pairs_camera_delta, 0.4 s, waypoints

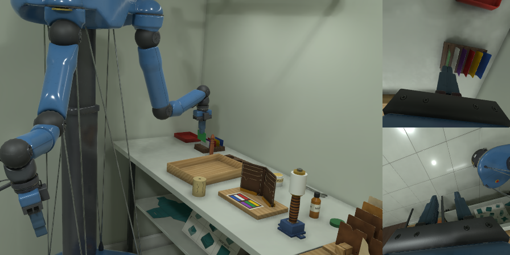R -411 270 1115, 14 92 37, -40 -29 87, 38. L 59 21 2288, -2 96 29, 86 -13 50, 0. Base. Camera 1464, 6 -97 -24

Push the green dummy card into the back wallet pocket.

R: position x=+0 y=+0 z=+0 | L: position x=-15 y=+19 z=-151 rotation rx=+3.9 ry=+3.8 rz=-4.8 | base forward=+0 left=+0 turn_left=+0.0
